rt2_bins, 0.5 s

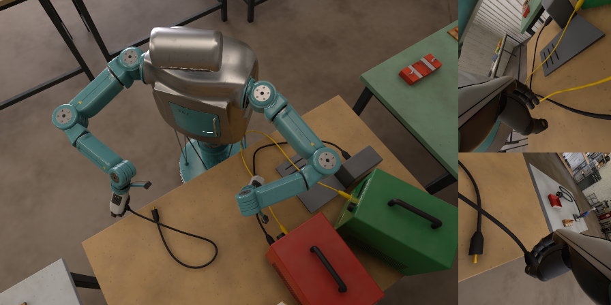R 521 -158 86, -21 -13 -97, 97 -16 -18, 18, tips 15 37 124, 21 70 125, 4 69 125. L 332 285 125, -2 -26 -97, 98 -21 4, 34, tips 15 -22 125, 21 -71 125, 4 -72 125. Base. Camera 724 345 1334, -39 -14 -91, -31 95 -1

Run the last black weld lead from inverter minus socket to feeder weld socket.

0 109 158 128 128 128 136 246 128 128 128 128 128 128 128 128 128 128 128 128 128 128 128 164 128 128 128 128 128 128 128 128 128 149 111 122
